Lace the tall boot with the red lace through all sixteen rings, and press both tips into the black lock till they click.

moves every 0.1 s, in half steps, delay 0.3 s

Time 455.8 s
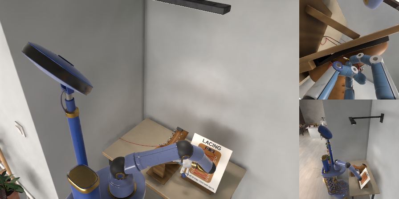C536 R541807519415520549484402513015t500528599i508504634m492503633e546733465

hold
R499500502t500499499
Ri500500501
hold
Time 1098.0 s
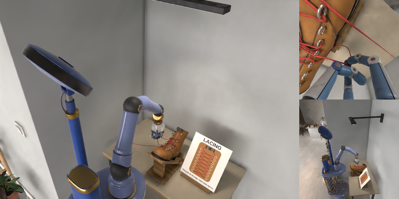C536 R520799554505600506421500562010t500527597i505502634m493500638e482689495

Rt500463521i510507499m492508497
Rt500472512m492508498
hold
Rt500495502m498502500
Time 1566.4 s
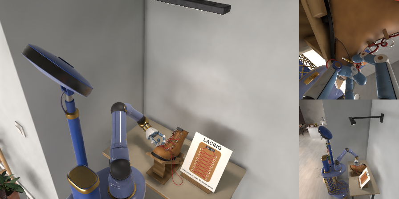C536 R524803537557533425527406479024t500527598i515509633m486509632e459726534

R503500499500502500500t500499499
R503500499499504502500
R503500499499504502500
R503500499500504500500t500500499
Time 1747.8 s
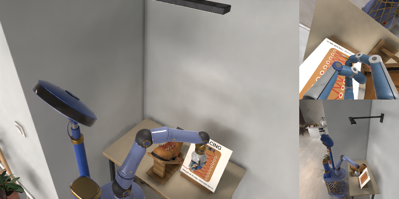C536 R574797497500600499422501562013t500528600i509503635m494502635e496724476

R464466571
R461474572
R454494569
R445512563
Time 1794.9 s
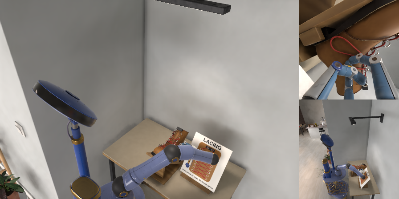C536 R553806539422524558482403515011t500527598i507504633m494502633e534754477

Rt500499499
hold
Rt500499499
Rt500500499
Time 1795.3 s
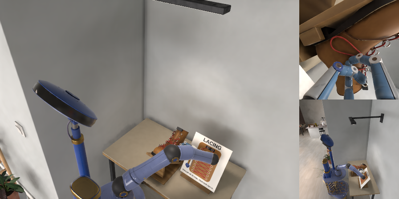C536 R553806539422524558482403515011t500527598i507504633m494502633e534754477

hold
Rt500501501
hold
Rt500501502
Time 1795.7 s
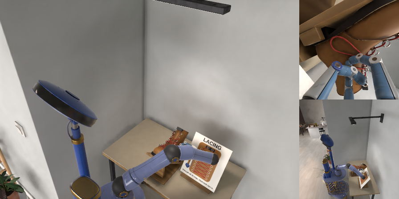C536 R553806539422524558482403515011t500527597i507504633m494502633e534754477

hold
Rt500499499
Rt500499499
hold
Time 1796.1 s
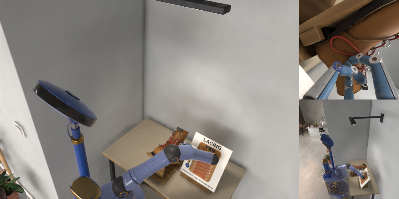C536 R553806539422524558482403515012t500528599i507504633m494502633e534754477

Rt500500499
hold
Rt500501500
Rt500500501
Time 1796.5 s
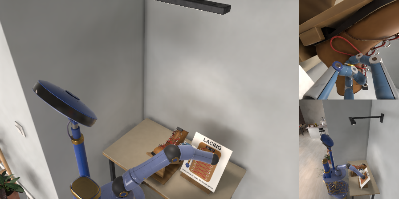C536 R553806539422524558482403515011t500527598i507504633m494502633e534754477

Rt500500502
Rt500500502
hold
Rt500499498
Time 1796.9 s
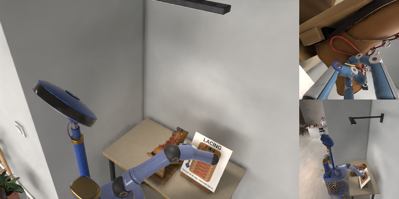C536 R553806539422524558482403515011t500527599i507504633m494502633e534754477

Rt500489514i498499499m501501499
R499500502t500462533i503502499m496504499
R502500501t500459531i509505499m491506499
R504500500t500466519i511507498m491506499
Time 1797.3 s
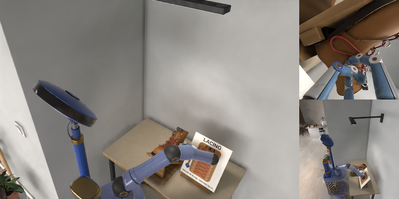C536 R553806539422524558482403515008t500522606i507504633m494502633e534754477

R505498498t500481507i508506499m493505499e504504491
R504498495t500491502i503502500m497502500e507504485
R504498495t500498501i500500501e506502487
Ri498499501
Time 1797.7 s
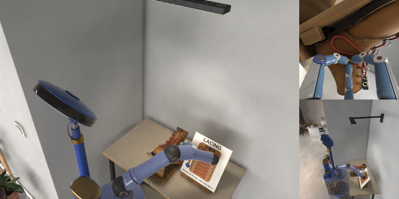C536 R553806539422524558482403516018t500484632i516509631m485508632e535755477

hold
hold
hold
Rt500504504
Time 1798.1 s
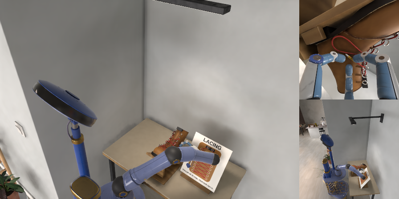C536 R554806538422524558481403516020t500482633i516509633m484509632e535755475

Rt500506501
Rt500510495
Rt500510495
Rt500510495
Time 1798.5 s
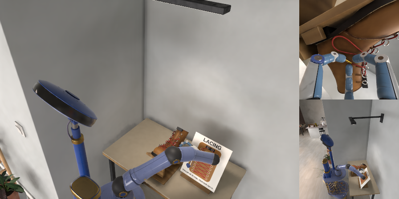C536 R554806538422524558481403516018t500485636i515509633m484509632e535755475

Rt500510494
Rt500509494
Rt500509494
Rt500509493
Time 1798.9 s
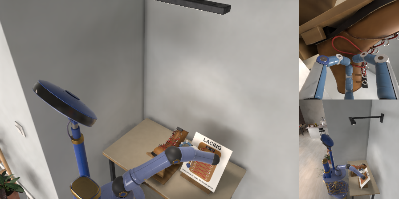C536 R554806538422524558481403516010t500497629i515509633m484509632e535755475

Rt500508493
Rt500508492
Rt500508492
Rt500507492
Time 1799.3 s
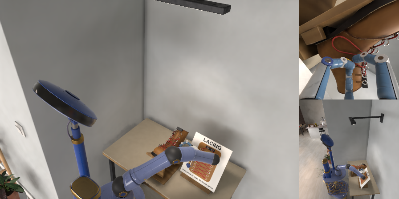C536 R554806538422524558481403516013t500508620i515509633m484509632e535755475

Rt500507492
Rt500506492
Rt500506493
Rt500506493
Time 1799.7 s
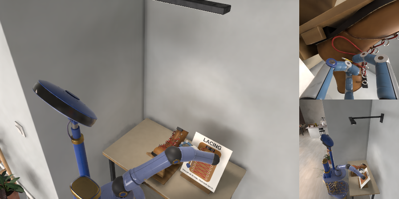C536 R554806538422524558481403516019t500517611i515509633m484509632e535755475

Rt500506493
hold
hold
hold
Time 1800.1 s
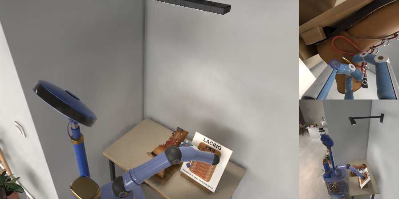C536 R554806538422524558481403516024t500525602i515509633m484509632e535755475

Rt500501501
Rt500501501
Rt500500498
Rt500499499
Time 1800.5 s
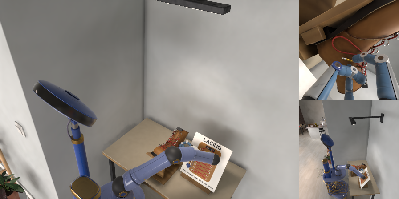C536 R554806538422524558481403516026t500527599i515509633m484509632e535755475

Rt500499499
Rt500499499
Rt500500499
hold
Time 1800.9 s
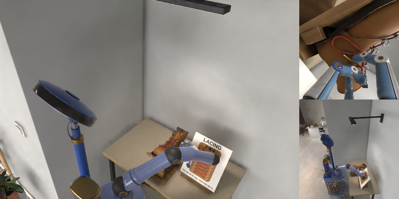C536 R554806538422524558481403516026t500527599i515509633m484509632e535755475

Rt500501501
Rt500501502
hold
hold
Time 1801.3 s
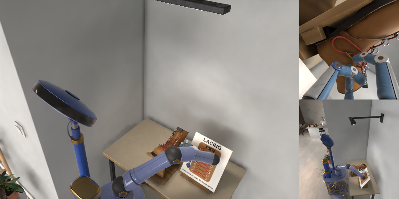C536 R554806538422524558481403516026t500527598i515509633m484509632e535755475

Rt500499499
Rt500499499
Rt500499499
Rt500500499
